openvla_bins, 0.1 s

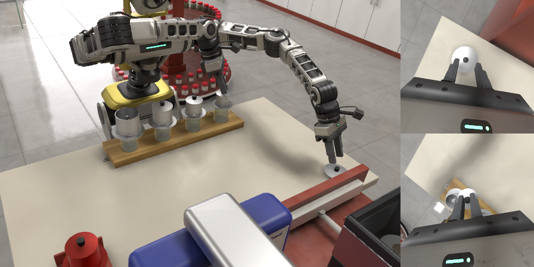R 79 -151 1176, 33 79 51, -12 57 -81, 14. L 423 71 1094, 28 92 29, -70 40 -60, 37. Base. Camera 737, 4 -81 -58

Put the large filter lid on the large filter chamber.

129 124 138 129 123 125 1 130 129 128 128 128 128 86 128 128 128
